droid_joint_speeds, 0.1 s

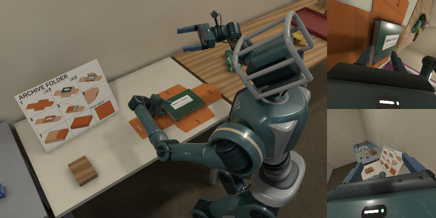R joints 68 37 -27 131 -122 67 28, 443 -67 471, 71 70 -7, 71 -70 10, 110. L joints 52 2 -35 52 -99 89 10, 527 -48 51, -26 -76 -60, -19 -57 80, 56. Torso joints 340. Base. Camera -117 800 1098, 44 -56 -70, -81 -59 -3

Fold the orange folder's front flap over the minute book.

[0.00, 0.00, 0.00, 0.00, 0.00, 0.00, 0.00, 0.00, 0.10, 0.07, 0.03, 0.21, 0.07, 0.13, 0.23, 0.49, 0.000, 0.000, 0.000, 0.00]
